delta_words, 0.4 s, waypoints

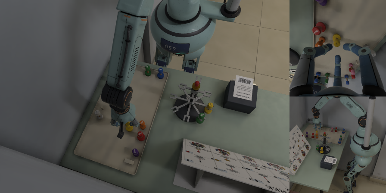R -129 794 295, -4 100 4, -84 -5 54, 33, tips 0 -24 147, 21 12 147, -21 12 146. Base. Camera 1677, -6 89 45, 100 7 0

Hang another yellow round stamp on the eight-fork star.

R right 1 down 33 near 3 tipleft 1 open 1t500500500i500500500m500500500 B500500500
